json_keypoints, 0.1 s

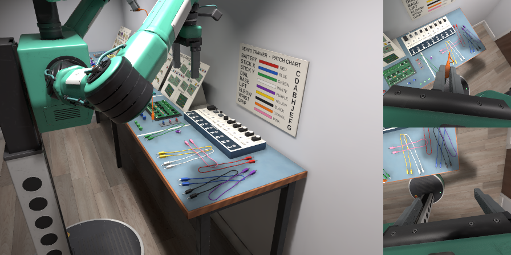R 374 -410 453, 0 0 -100, 0 -100 0, 110. L 370 28 594, 41 -34 -85, -64 -77 0, 10. Base. Camera 27 -1152 669, 40 80 -44, 90 -44 0
{"right": {"points": [374.6, -410.2, 572.9, 374.3, -345.0, 453.0, 374.3, -475.0, 452.8]}, "left": {"points": [320.5, 69.5, 696.0, 360.0, 17.0, 594.5, 379.1, 40.0, 594.5]}, "base": [0.0, 0.0, 0.000]}

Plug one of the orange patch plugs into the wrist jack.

{"right": {"points": [374.5, -410.0, 572.9, 374.3, -344.9, 453.0, 374.3, -474.9, 452.9]}, "left": {"points": [320.5, 69.6, 696.1, 363.0, 20.8, 594.6, 376.0, 36.4, 594.5]}, "base": [0.0, -0.1, 0.000]}
